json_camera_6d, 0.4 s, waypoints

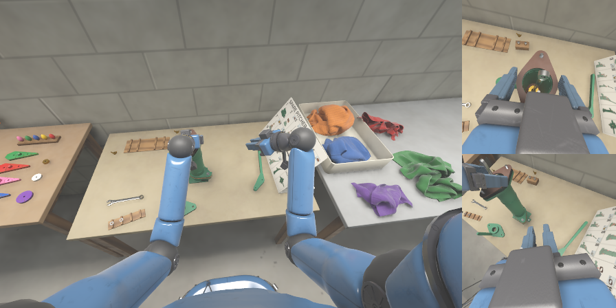R 82 -38 736, -57 1 82, 66 -58 47, 19. L -173 -61 793, -9 -18 98, 99 -9 7, 86. Base. Camera 856, 0 -63 -78
{"right": {"position": [0.082, -0.038, 0.736], "rotation": [-0.484, -0.812, -0.325, 0.661, -0.583, 0.472], "gripper": 0.019}, "left": {"position": [-0.173, -0.061, 0.793], "rotation": [-0.075, -0.980, -0.187, 0.993, -0.091, 0.074], "gripper": 0.086}, "base": [0.000, 0.000, 0.000]}

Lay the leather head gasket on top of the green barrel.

{"right": {"position": [0.082, -0.038, 0.736], "rotation": [-0.484, -0.812, -0.325, 0.661, -0.583, 0.472], "gripper": 0.019}, "left": {"position": [-0.173, -0.057, 0.797], "rotation": [-0.075, -0.980, -0.187, 0.993, -0.090, 0.074], "gripper": 0.094}, "base": [0.000, 0.000, 0.000]}
